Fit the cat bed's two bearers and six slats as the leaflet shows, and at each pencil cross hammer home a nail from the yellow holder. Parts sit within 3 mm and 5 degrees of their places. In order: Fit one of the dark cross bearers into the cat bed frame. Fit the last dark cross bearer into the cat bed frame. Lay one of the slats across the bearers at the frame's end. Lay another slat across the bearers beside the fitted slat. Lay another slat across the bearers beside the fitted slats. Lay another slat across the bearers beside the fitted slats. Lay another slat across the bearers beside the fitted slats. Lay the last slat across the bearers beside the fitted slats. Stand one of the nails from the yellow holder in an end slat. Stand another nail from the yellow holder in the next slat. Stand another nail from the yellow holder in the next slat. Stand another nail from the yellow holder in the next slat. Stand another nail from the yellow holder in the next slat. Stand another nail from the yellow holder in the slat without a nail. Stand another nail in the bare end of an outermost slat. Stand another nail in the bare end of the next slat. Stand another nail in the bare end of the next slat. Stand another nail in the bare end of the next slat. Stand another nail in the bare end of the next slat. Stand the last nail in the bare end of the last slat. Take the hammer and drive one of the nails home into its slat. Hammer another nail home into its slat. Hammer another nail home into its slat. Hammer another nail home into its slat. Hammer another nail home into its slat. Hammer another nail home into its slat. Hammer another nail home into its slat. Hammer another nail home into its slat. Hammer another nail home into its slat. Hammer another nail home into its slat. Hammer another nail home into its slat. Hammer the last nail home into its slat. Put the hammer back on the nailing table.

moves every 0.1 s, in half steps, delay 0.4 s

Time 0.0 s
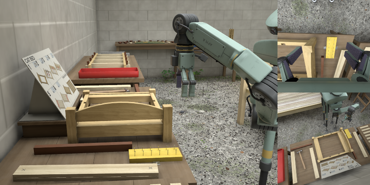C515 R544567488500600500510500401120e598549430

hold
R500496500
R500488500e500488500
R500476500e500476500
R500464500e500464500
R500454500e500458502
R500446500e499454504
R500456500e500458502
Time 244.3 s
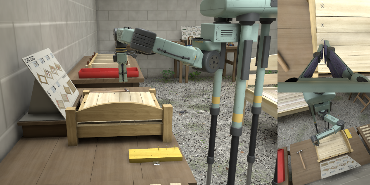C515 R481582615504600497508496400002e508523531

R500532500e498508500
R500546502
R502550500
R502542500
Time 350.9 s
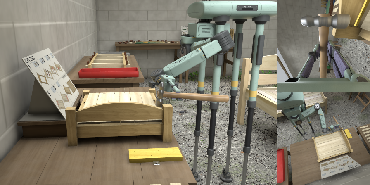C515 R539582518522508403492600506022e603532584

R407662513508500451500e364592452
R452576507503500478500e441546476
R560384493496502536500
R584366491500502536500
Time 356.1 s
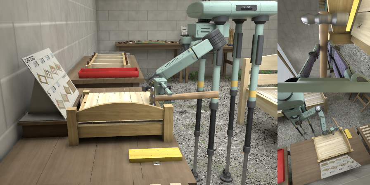C515 R534582520523507403500600507022e596528584

hold
hold
R541456494495506519500e566474519
R583414489492514539500e633450545
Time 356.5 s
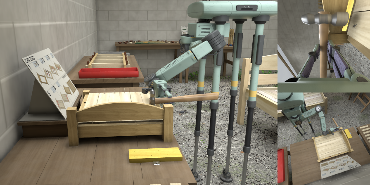C515 R534583520523507403499600507022e596529584

R597408487491516541500e659470556
R514526498498510500500e536540500
R422660508504502452500e392606440
R420636509503500458500e389582446
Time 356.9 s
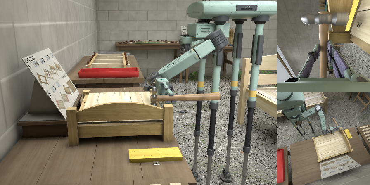C515 R539578520519507402491599506022e600527585

R518456501498500514500
R590352494501504547500
R535446497500502512500
R430628509507500459500
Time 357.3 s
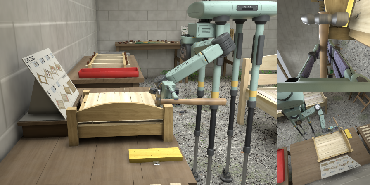C515 R538589519514506401499600506024e609532585

R418636509
R518454499496500514500e536478516
R590352496501504547500
R535444497500502512500
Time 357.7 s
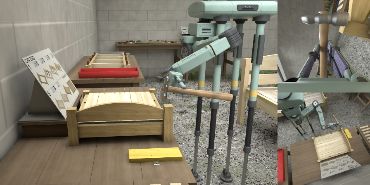C515 R545579519513508401487599506022e618526590

R428628509507502457500
R420634509505502458500
R522454500496500514500e536478516
R590352494503502545500e636414562
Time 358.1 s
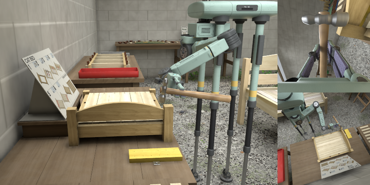C515 R548571518513507401479598504023e617527589

R531446497500502510500e543466521
R430626509507502459500e398566455
R421638512e390572450
R520454499496498514500
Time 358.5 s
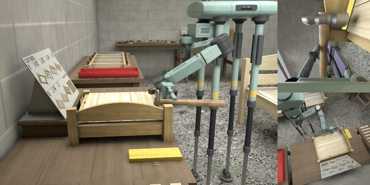C515 R543580519514506401486599504022e608533585

R590348494499500544500
R531448497498502510500
R432630509505502456500
R420638509505500458500
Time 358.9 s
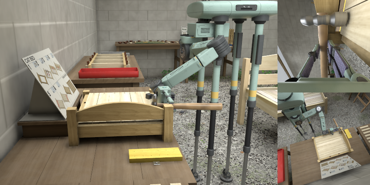C515 R537589519513506401496600505023e603535583

R514460498496498512500e528482513
R586348493503504547500e638416562
R535442497498502514500
R434630510503500458500
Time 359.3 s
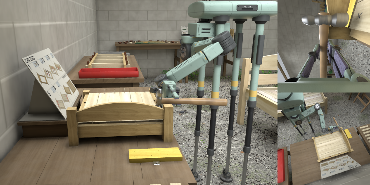C515 R538589519514506401498600506023e609530586

R424636508502498460500
R518454499496500515500
R582350493503504545500
R527454498499500508500e534476516
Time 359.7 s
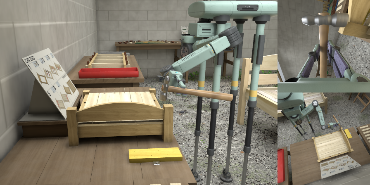C515 R545578519512508401486599507023e618525590

R427642511503498456500e383584447
R432624507500500464500e404572452
R529432497495500521500
R582354493501504543500
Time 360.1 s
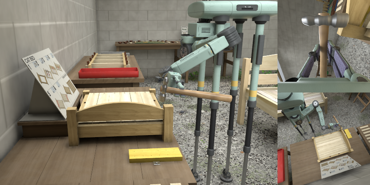C515 R548571518512508401479598506023e616524590

R512480500500500502500
R423650510504498452500
R446592508498500473500
R547396495493500533500e581450537
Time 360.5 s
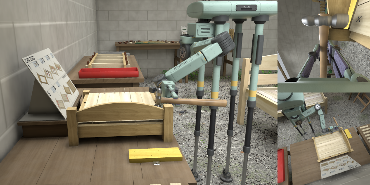C515 R544578519513507401485599505023e609531586

R576344496498502540500
R489450506499500496500
R417572515502500460500
R429584511499500467500
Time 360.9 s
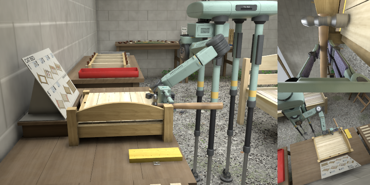C515 R538587519514507401494600506023e602533584

R481542505
R504510501
R500504500
hold
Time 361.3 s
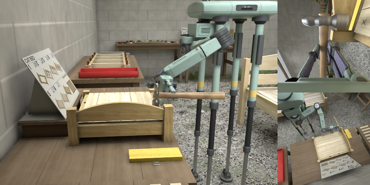C515 R536581520514507401498600507022e607526587

hold
hold
hold
R492488499
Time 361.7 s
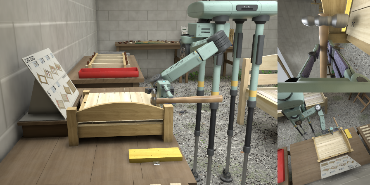C515 R536584521513507401499600507022e603529585

R482476499
R460468498
R439468498500498500500
R421478498
R412488496500498502500
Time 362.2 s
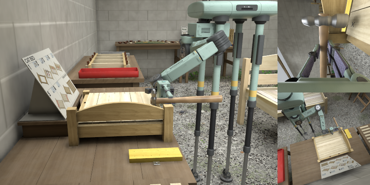C515 R535583520513507401499600507022e602529585

R412494496
R421496498
R439496498498500500500
R460496500
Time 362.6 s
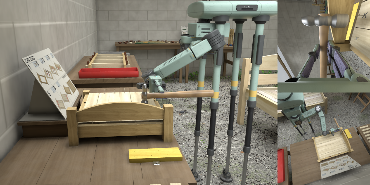C515 R524578520515507401499600507022e593528583

R480498501
hold
R500498500
hold
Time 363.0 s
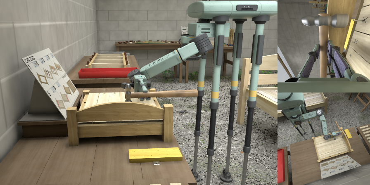C515 R508577519516507402499600507022e579532582

R498484498
R483418481
R476378472
R511506492
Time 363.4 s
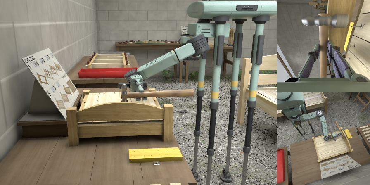C515 R505577519516507401499600507022e577533582

R551664520500502502500
R517566505
R464370482
R486444498
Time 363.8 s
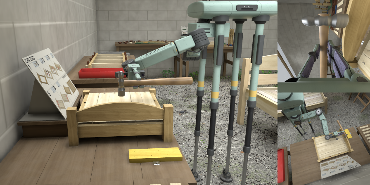C515 R502561515516507402499600506022e576526584

R537626520501500506500
R519570497495502530500
R468376473492500549500
R488444496501498504500
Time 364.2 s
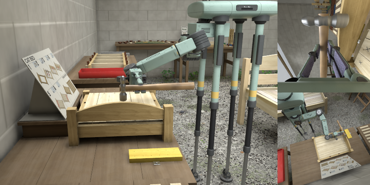C515 R503563515516506401498600506022e577528583

R533630532507500455500
R511568508501502482500
R466374474494500540500
R491442493502498514500
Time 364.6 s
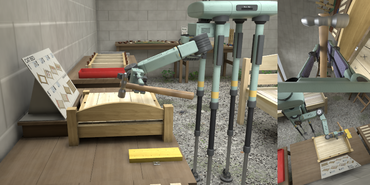C515 R504563514514507401477597503022e580531582

R536628530506500460500
R511566508501502484500
R466376474494500540500
R491444494502498514500
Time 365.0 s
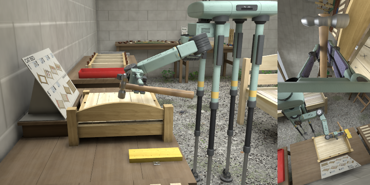C515 R503563514514507401479598504023e579531582

R534624528506500462500
R511566508501502484500
R466370474493500541500
R493444495502498514500
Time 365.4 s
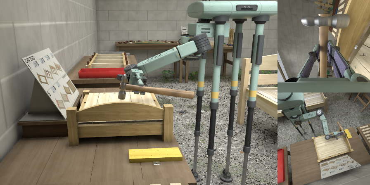C515 R503564514515507401479598504023e579532582

R536628528504500460500
R511568508499502484500
R466370474493500541500
R493444493504498515500
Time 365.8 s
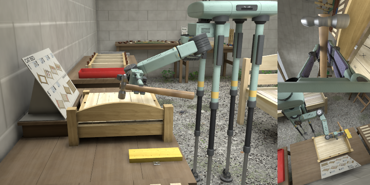C515 R503564514514507401479598504023e579532582

R536630528506500460500
R511566508501502484500
R464370474493500541500
R491442493502498514500
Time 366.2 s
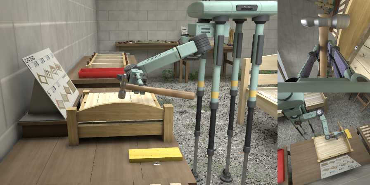C515 R503564514515507401479598503023e579532582

R536630528506500460500
R511568508501502484500
R466372474494500540500
R491444494502498514500
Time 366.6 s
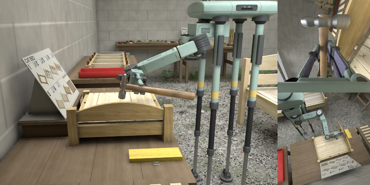C515 R503564514514507401479598504022e579532582

R536632530506500460500
R511566508499502484500
R464356472493500543500
R479374491502498523500
